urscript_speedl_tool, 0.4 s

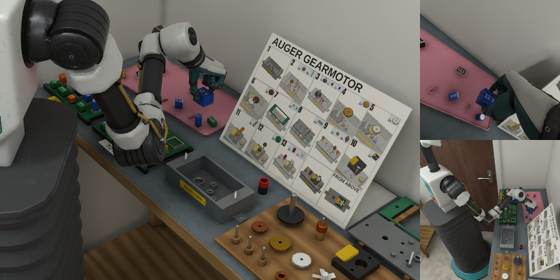R 45 958 1552, 0 100 0, 74 0 67, 17, tips 15 25 124, 15 70 125, 7 44 63, -10 41 57, -22 41 51. Base. Camera 1039, 4 58 81, 100 -6 0

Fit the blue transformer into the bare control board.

speedl(in_tool([-0.085, -0.210, -0.014, 0.01, 0.01, 0.05]), a=5)
rq_move(250)
set_thumb([0.000, 0.000, 0.000])
set_index([0.000, 0.000, 0.000])
set_middle([0.000, 0.000, 0.000])
set_ring([0.000, 0.000, 0.000])
set_little([0.000, 0.000, 0.000])
set_base([0.000, 0.000, 0.000])
